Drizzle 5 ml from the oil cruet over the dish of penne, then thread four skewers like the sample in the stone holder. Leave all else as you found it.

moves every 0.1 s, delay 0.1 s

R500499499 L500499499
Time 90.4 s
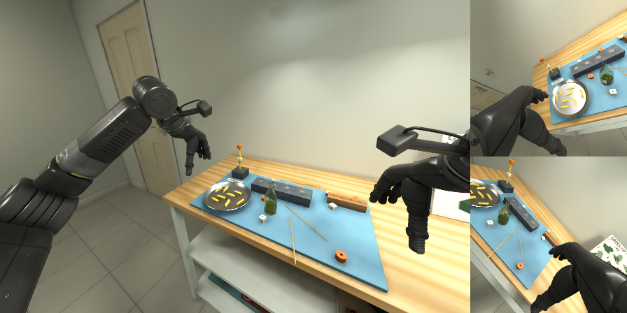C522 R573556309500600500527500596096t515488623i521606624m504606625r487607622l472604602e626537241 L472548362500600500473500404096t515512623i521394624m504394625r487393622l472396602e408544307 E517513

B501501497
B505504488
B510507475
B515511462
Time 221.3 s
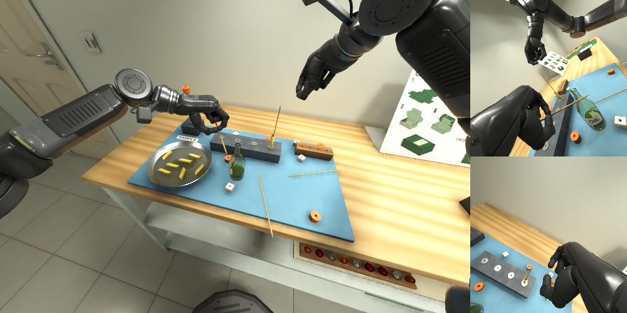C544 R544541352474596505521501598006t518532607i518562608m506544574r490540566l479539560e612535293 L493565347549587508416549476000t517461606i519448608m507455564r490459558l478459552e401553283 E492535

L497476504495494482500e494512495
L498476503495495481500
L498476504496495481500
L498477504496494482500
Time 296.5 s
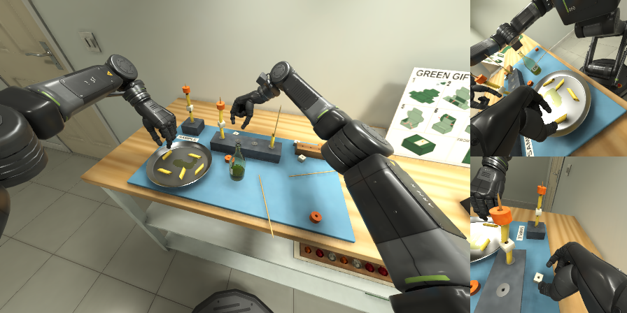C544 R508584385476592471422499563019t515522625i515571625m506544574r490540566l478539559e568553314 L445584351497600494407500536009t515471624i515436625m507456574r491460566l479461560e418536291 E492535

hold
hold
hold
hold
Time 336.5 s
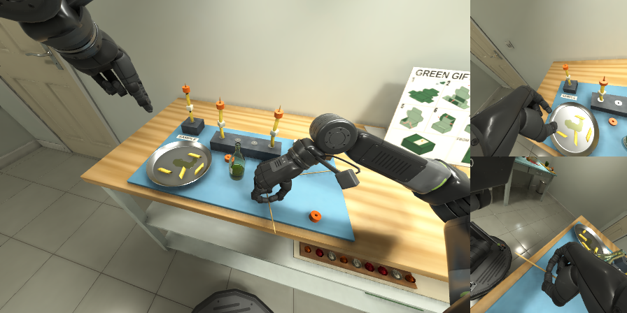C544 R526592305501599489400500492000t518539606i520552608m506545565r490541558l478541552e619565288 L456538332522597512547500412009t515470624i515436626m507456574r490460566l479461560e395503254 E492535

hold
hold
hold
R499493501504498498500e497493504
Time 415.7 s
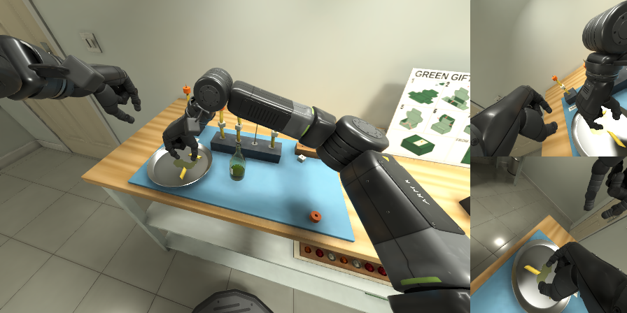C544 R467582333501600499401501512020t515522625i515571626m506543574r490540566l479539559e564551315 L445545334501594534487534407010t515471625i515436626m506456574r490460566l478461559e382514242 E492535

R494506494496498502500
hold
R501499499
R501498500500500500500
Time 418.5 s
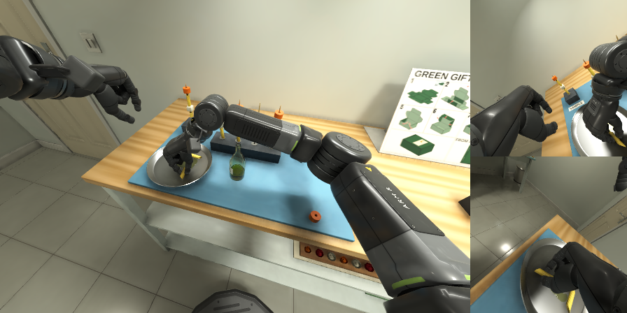C544 R464593331499600494400500508000t515535626i516556627m507544574r490540566l479539560e562561315 L445545334501594534487534407010t515471625i515436626m506456574r490460566l478461559e381514243 E492535

Rt500504498r500500498
Ri500497499m500500498
R501501499
R501495499
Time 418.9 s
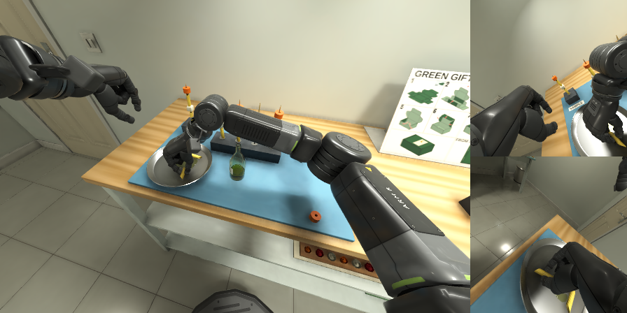C544 R464594331499600494400500508001t515534625i516557626m507544573r490540565l479539559e562561315 L445545334501594534487534407010t515471625i515436626m506456574r490460566l478461559e381514242 E492535

R502487499
R501478499e499486501
R501477498
R501485499
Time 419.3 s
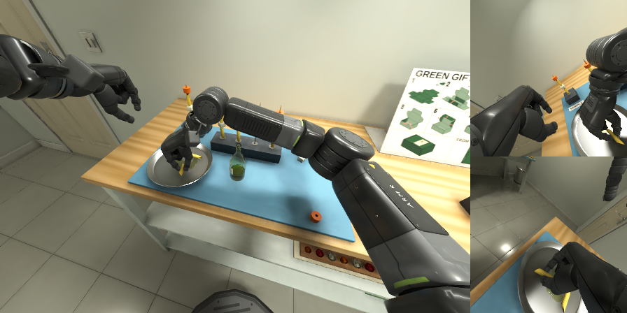C544 R464588331499600494400500508001t515535625i516557626m507544572r490540564l479539559e562558315 L445545334501594534487534407010t515471625i515436626m506456574r490460566l478461559e382514242 E492535

R501494499
hold
hold
hold
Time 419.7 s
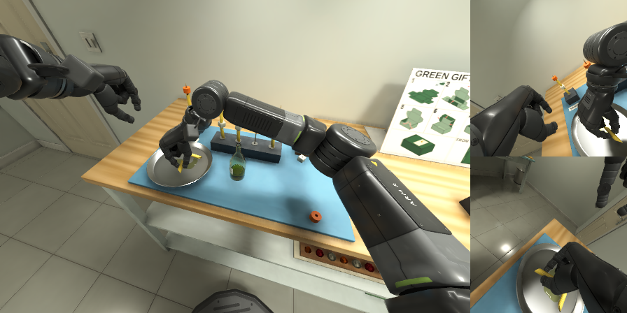C544 R464586331500600494400500508001t515535625i516557626m507544572r490540564l479539559e562556315 L445545334501594534487534407010t515471625i515436626m506456574r490460566l478461559e382514242 E492535

R507494501504500500500
R513488503508500500500
R519483505513499501500
R523481506516498501500
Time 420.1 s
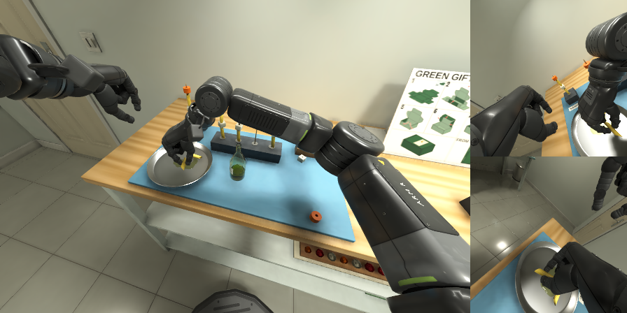C544 R467583332499600501400499508001t515535625i516557626m507544572r490540564l479539559e564554315 L445545334501594534487534407010t515471625i515436626m506456574r490460566l478461559e382514242 E492535

R526479507518499500500
R525479507518499500500
R524480507518499500500
R525480507519498500500e526488493
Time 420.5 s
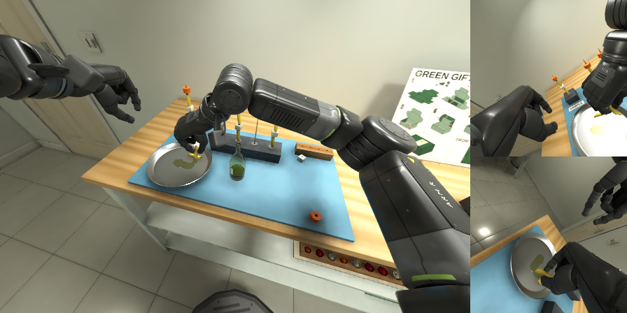C544 R477575336498596527400497506001t515535625i516557626m507544572r490540564l479539559e575550314 L445545334501594534486534407010t515471625i515436626m506456574r490460566l478461559e381514242 E492535

R525480507519498500500
R525480507519499500500
R524481507518499500500
R524481507519499500500
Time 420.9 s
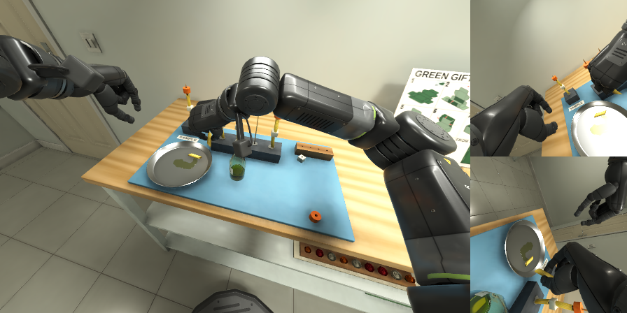C544 R487566341497585552400495503001t515535625i516557626m507544572r490540564l479539559e586546311 L445545334501594534487534407010t515471625i515436626m506456574r490460566l478461559e381514242 E492535

R524482507519498500500
R524482507519498500500
R524482507518499500500
R524482508518499500500
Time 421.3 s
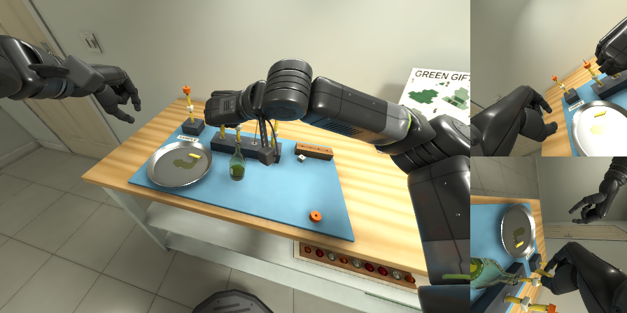C544 R496558345495568573400495499001t515535625i516557626m507544572r490540564l479539559e596545306 L445545334501594534487534407010t515471625i515436626m506456574r490460566l478461559e381514242 E492535

R524482508519499500500
R524482508519499501500
R524482508519498501500
R524482509518498500500
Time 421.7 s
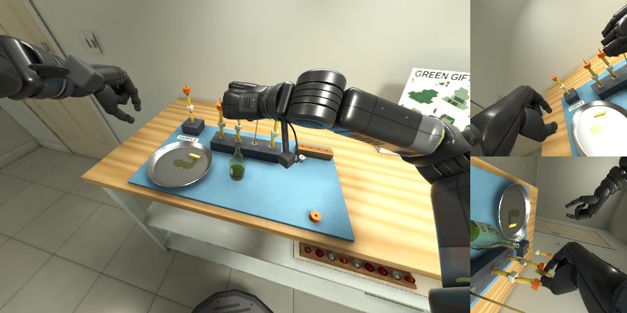C544 R506550350493546588400494496001t515535625i516557626m507544572r490540564l479539559e606547301 L445545334501594534486534407010t515471625i515436626m506456574r490460566l478461559e381514242 E492535

R525482509519499500500
R526481509519499500500e522505480
R525482509518499500500e521505480
R523484509516499500500e517506482
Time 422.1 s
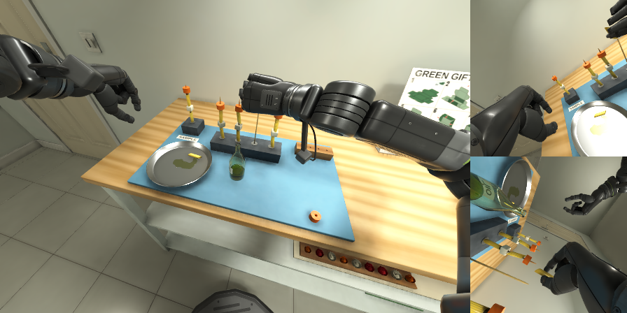C544 R516542354491521597400496492001t515535625i516557626m507544572r490540564l479539559e616550293 L445545334501594534486534407010t515471625i515436626m506456574r490460566l478461559e381514242 E492535

R516495506511499500500e513509486
R510505503507499500500e509510490
R504508501e505508495
R501503500501500500500e501504499
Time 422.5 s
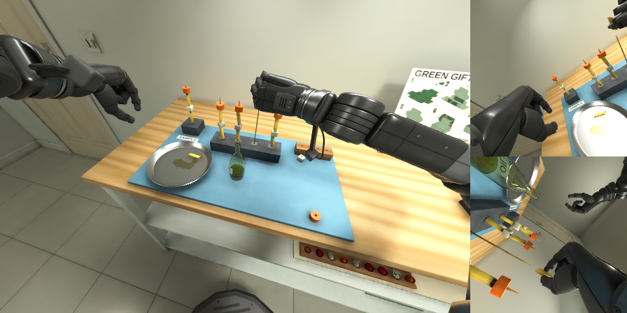C544 R522540357490507599401497490001t515535625i516557626m507544572r490540564l479539559e622553287 L445545334501594534486534407010t515471625i515436626m506456574r490460566l478461559e381514242 E492535

Re500501500
hold
hold
hold
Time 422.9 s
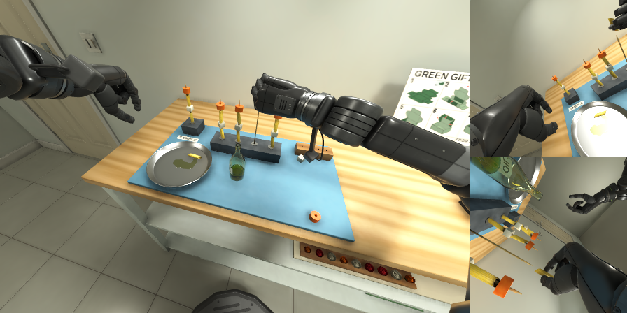C544 R522541357490506599401497490001t515535625i516557626m507544572r490540564l479539559e622554286 L445545334501594534486534407010t515471625i515436626m506456574r490460566l478461559e381514242 E492535

hold
hold
R498504499500500501500
R497508498
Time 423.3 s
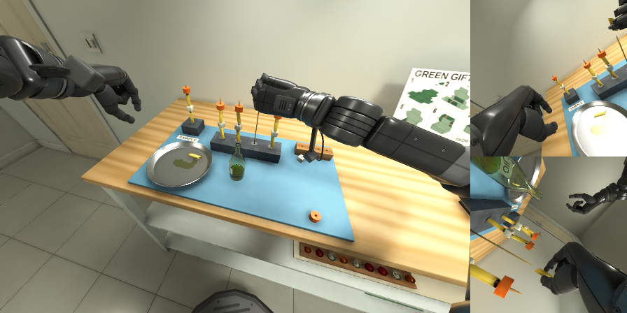C544 R522541357490506599401497490001t515535625i516557626m507544572r490540564l479539559e622554286 L445545334501594534487534407010t515471625i515436626m506456574r490460566l478461559e381514242 E492535

R498510498
R500510499
R500512499
R500515499
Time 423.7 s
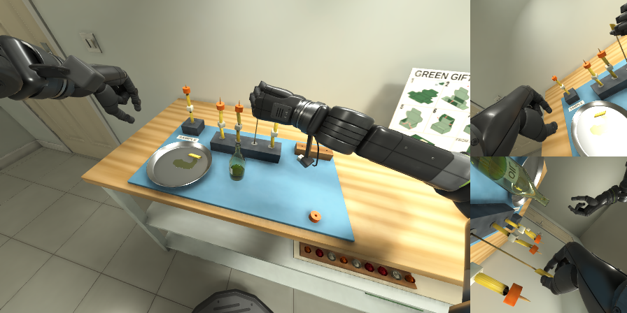C544 R521546357490506599401496490001t515535625i516557626m507544572r490540564l479539559e622557286 L445545334501594534486534407010t515471625i515436626m506456574r490460566l478461559e381514242 E492535

R500521499
R500527499
R500531499498500500500
R500530499496500500500
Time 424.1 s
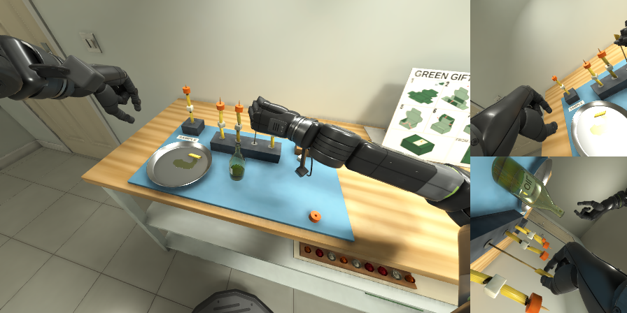C544 R521556357490507599401496490001t515535625i516557626m507544572r490540564l479539559e622563285 L445545334501594534486534407010t515471625i515436626m506456574r490460566l478461559e381514242 E492535

R500529499493500499500
R500529499491500499500
R500529499490500499500e499500501
R500530499489500499500
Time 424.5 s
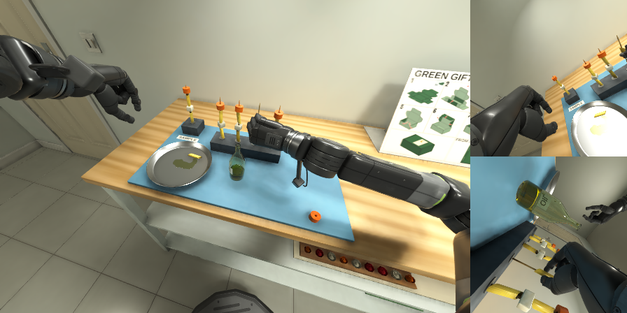C544 R521569357490517598401496491001t515535625i516557626m507544572r490540564l479539559e622567284 L445545334501594534487534407010t515471625i515436626m506456574r490460566l478461559e381514242 E492535

R500526500490500499500
R500521499492500499500
R500512499
R500504499498500500500
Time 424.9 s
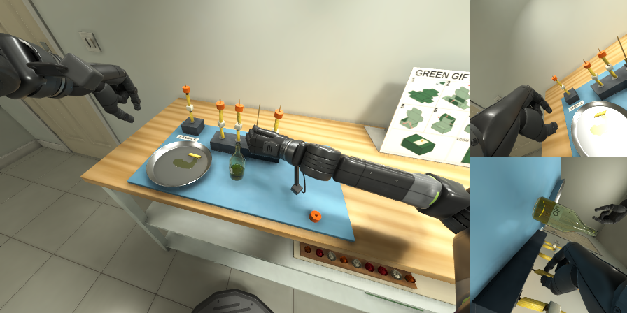C544 R521580357490530595400496491001t515535625i516557626m507544572r490540564l479539559e622567284 L445545334501594534487534407010t515471625i515436626m506456574r490460566l478461559e381514242 E492535

hold
hold
hold
hold
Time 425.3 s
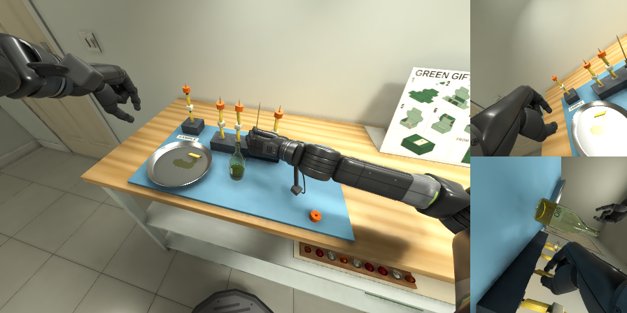C544 R521580357490531595400496491001t515535625i516557626m507544572r490540564l479539559e622567285 L445545334501594534486534407010t515471625i515436626m506456574r490460566l478461559e381514242 E492535

R500498498t500502499i500498499
R500498497t500501500i500499500
R501498497t500499500i500501500
R501498496t500498500i500502500
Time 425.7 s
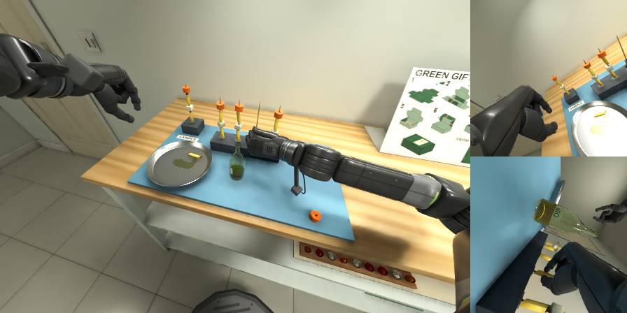C544 R521580356490531595400496491001t515535625i516557626m507544572r490540564l479539559e622567284 L445545334501594534486534407010t515471625i515436626m506456574r490460566l478461559e381514242 E492535

R501497492t500497500i500503500
R501495487500501500500t500495500i499506500m500500501
R504490479499503500500t500491500i499510500r500500501l500500501
R508485474497505500500t500493500m500500501
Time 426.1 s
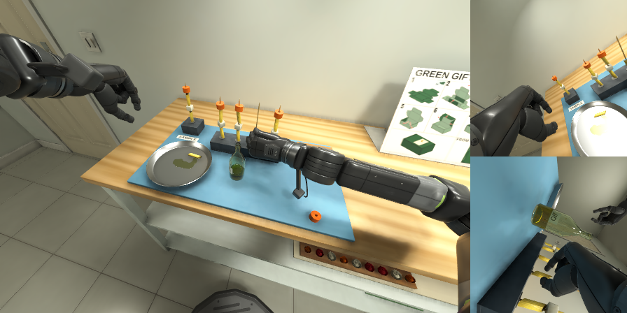C544 R522579352491531595400496492006t515531625i516561626m507544573r490540564l479539559e623567283 L445545334501594534486534407010t515471625i515436626m506456574r490460566l478461559e381514242 E492535

R513481479493509499500m500500501r500500501
R517480488490514499500
R519480492489516499500
R519481492489516499500
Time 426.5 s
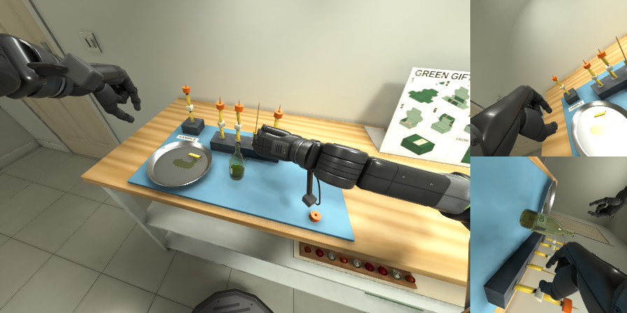C544 R528572345506541591400497508016t515525624i515568626m507544574r490540566l479539559e625562282 L445545334501594534487534407010t515471625i515436626m506456574r490460566l478461559e381514242 E492535

R519482493489516499500
R519484494489517500500
R520489495489517500500e494484508
R520496497490517501500
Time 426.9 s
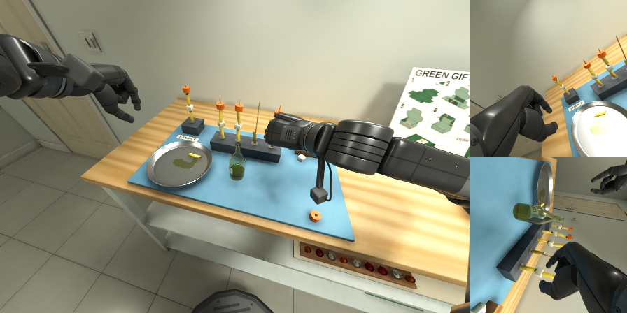C544 R537566342526554580405500531016t515525625i515568626m507544574r490540566l479539559e623556285 L445545334501594534486534407010t515471625i515436626m506456574r490460566l478461559e381514242 E492535

R520504499492518502500
R520512501494519502500
R520520503495519503500
R520526504496518504500
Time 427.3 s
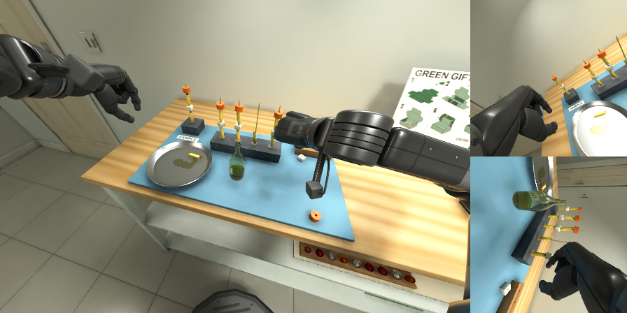C544 R546570342543564564416503554016t515525625i515568626m507544574r490540566l479539559e621554287 L445545334501594534486534407010t515471625i515436626m506456574r490460566l478461559e381514242 E492535

R520531505497518504500
R519532506498517504500
R514528505499514504500
R510520503499510503500
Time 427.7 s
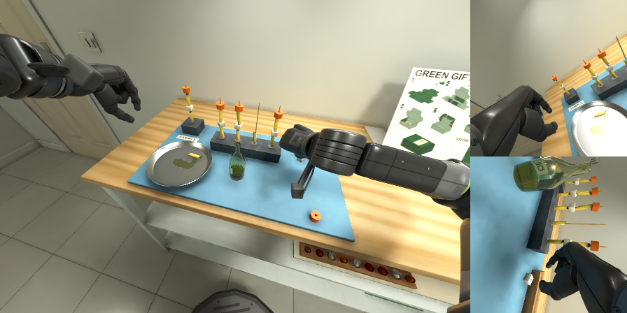C544 R555583344553569549432501573016t515525625i515568626m507544574r490540566l479539559e621559287 L445545334501594534486534407010t515471625i515436626m506456574r490460566l478461559e381514242 E492535

R505510501
hold
hold
hold
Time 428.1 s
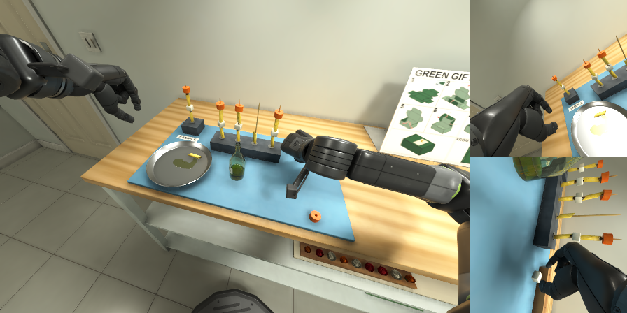C544 R557587345555571545437500577016t515525625i515568626m507544574r490540566l479539559e621561286 L445545334501594534486534407010t515471625i515436626m506456574r490460566l478461559e381514242 E492535

hold
hold
R499499499
hold
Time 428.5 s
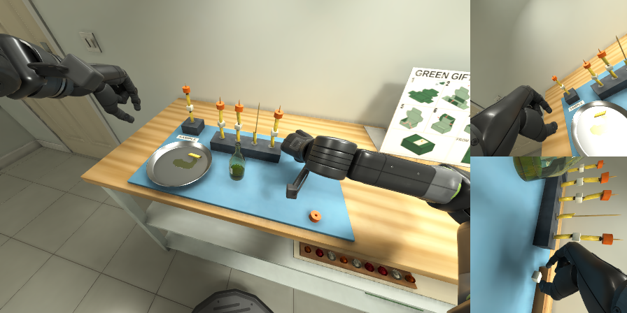C544 R557587345555571545437500577016t515525625i515568626m507544574r490540566l479539559e621561286 L445545334501594534487534407010t515471625i515436626m506456574r490460566l478461559e381514242 E492535

hold
hold
R506506504500501500500
R512514509500502500500
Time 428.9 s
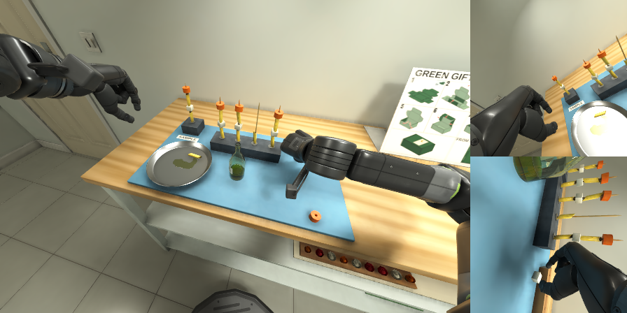C544 R557587345555571545437500577016t515525625i515568626m507544574r490540566l479539559e621561287 L445545334501594534487534407010t515471625i515436626m506456574r490460566l478461559e381514242 E492535

R515517511
R513514509
R508508505
hold
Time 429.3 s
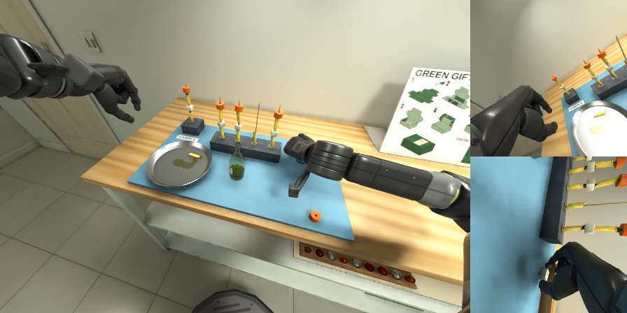C544 R562594349556571544438500579016t515525625i515568626m507544574r490540566l479539559e624563283 L445545334501594534486534407010t515471625i515436626m506456574r490460566l478461559e381514242 E492535

hold
hold
Rt500506500i500493500
hold
